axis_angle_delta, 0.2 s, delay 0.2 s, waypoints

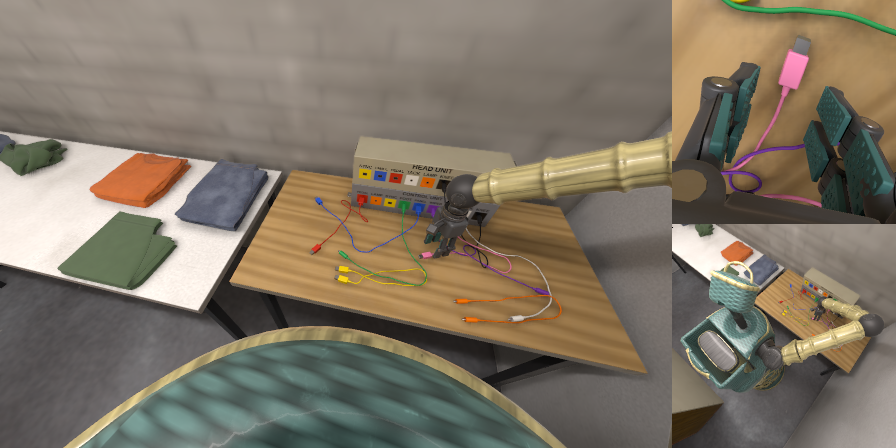R 664 -155 61, 0 -1 -100, 86 52 -1, 48. Base. Camera 126 22 703, 62 19 -76, 30 -96 0

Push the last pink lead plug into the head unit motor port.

position: -0.1 0.1 -0.8; rotation: -0.35 -0.26 -0.90 0.7
